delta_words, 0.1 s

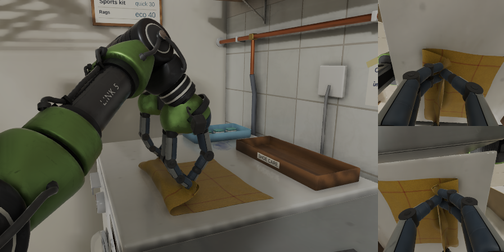R -7 200 485, 0 100 0, -93 0 -36, 0, tips 0 -7 145, 12 2 147, -12 2 146. L -77 200 668, 0 100 0, 94 0 35, 0, tips 0 7 145, 12 -4 147, -12 -3 147. Base. Camera 257, 0 21 98, 100 1 0

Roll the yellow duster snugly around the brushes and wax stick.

R right 1 near 1 tipaway 0t500528482i500477486m500480489 L up 1 away 1 tipaway 0t500471482i500524486m500523487 B500500500
